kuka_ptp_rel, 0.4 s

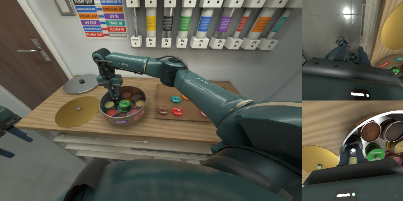R joints 86 7 -83 54 -97 92 -100, 579 -41 879, 0 0 -100, -54 -84 -1, 19. L joints 130 60 -125 120 -73 82 -82, 382 265 949, 0 0 -100, 71 -70 0, 36. Torso joints 320. Base. Head -26 44. Camera 101 -36 1252, 64 -32 -70, -44 -90 0

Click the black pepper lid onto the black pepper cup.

R: PTP_REL {A1 4.72, A2 6.23, A3 2.23, A4 8.41, A5 2.81, A6 5.55, A7 2.77}
R: GRIP(17.5)
L: PTP_REL {A1 0.07, A2 0.04, A3 0.01, A4 0.24, A5 -0.06, A6 -0.01, A7 0.21}
